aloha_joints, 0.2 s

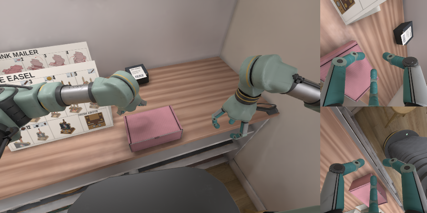R joints 63 61 -58 131 134 -132 -16, 367 -294 951, 0 0 -100, -64 77 0, 50, tips 0 -33 146, 28 17 147, -29 16 147. L joints 78 22 -86 116 84 -116 -36, 538 49 947, 57 0 -82, 79 26 55, 49, tips 0 33 146, 28 -16 146, -28 -16 147. Torso joints 374. Base. Head -8 49. Camera 103 -13 1406, 65 -9 -75, -14 -99 0
[1.368, 0.392, -1.506, 2.019, 1.464, -2.031, -0.629, 0.35, 0.000, 0.033, 0.146, 0.028, -0.016, 0.146, -0.028, -0.016, 0.147, 1.098, 1.070, -1.006, 2.286, 2.334, -2.302, -0.279, 0.35, 0.000, -0.033, 0.146, 0.028, 0.017, 0.147, -0.029, 0.016, 0.147, 0.374, 0.000, 0.000, 0.000, -0.139, 0.849]

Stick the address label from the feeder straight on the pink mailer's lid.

[1.278, 0.354, -1.489, 1.866, 1.154, -1.835, -0.940, 0.35, 0.000, 0.033, 0.146, 0.028, -0.016, 0.146, -0.028, -0.016, 0.147, 1.099, 1.068, -1.007, 2.286, 2.335, -2.302, -0.277, 0.35, 0.000, -0.033, 0.146, 0.028, 0.016, 0.147, -0.029, 0.017, 0.147, 0.374, 0.000, 0.000, 0.000, -0.138, 0.848]
